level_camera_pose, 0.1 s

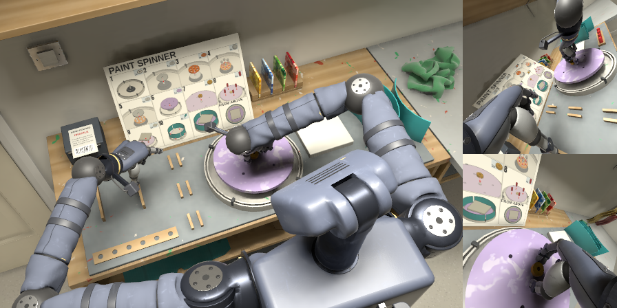R 32 1102 781, 0 100 0, 49 0 87, 39, tips 15 19 124, 24 74 125, 7 73 125, -10 40 63, -21 39 57. L -255 1019 680, 13 97 21, -52 25 -82, 72, tips 15 13 123, 16 -105 124, 6 -43 74, -10 -40 67, -21 -39 60. Base. Camera 1199, -2 82 58, 100 3 0
R508776445500600500549500587039t500500500i500500500m500500500r500500500l500500500 L436755420513597521448525418072t500500500i500500500m500500500r500500500l500500500 B500500500

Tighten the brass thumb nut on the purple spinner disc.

R508776446500600500506500600038r500500503l501500502 Ll501501501
